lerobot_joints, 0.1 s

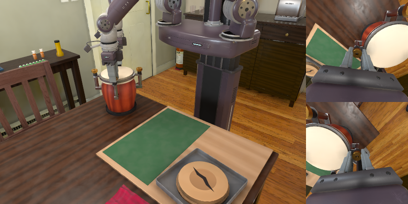R joints 19 13 40 114 0 12 -169, 326 -281 214, 1 0 -100, -51 -86 0, 27. L joints -38 49 21 62 0 48 169, 459 -120 215, -1 0 -100, -75 -66 1, 27. Torso joints 810. Base. Camera 895 634 597, -56 -65 -51, -75 67 -3
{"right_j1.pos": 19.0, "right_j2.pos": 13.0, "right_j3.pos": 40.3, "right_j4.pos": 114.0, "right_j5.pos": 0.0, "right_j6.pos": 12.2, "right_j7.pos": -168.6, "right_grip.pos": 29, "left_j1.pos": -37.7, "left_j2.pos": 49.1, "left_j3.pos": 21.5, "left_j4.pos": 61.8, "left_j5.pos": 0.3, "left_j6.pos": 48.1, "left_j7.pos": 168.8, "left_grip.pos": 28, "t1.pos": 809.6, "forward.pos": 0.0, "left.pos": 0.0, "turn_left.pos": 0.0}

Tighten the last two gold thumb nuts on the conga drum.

{"right_j1.pos": 18.7, "right_j2.pos": 13.0, "right_j3.pos": 40.3, "right_j4.pos": 114.0, "right_j5.pos": -0.5, "right_j6.pos": 12.3, "right_j7.pos": -148.8, "right_grip.pos": 0, "left_j1.pos": -37.7, "left_j2.pos": 48.8, "left_j3.pos": 21.7, "left_j4.pos": 62.1, "left_j5.pos": 0.4, "left_j6.pos": 47.6, "left_j7.pos": 150.2, "left_grip.pos": 0, "t1.pos": 809.6, "forward.pos": -0.2, "left.pos": -0.1, "turn_left.pos": 0.0}
